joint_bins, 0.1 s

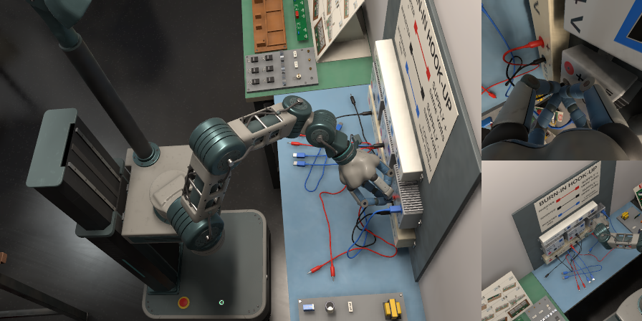R joints 52 -89 21 102 49 28 49, 641 -62 198, 59 -40 -70, 43 -58 69, 8, tips 0 -16 154, 6 0 150, 0 10 151, -10 0 153. Torso joints 527. Base. Camera 469 -579 1377, -15 48 -87, 99 3 -16

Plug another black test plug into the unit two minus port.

130 124 125 133 129 128 130 0 128 128 128 128 128 128 128 128 128 128 128 128 128 128 128 128
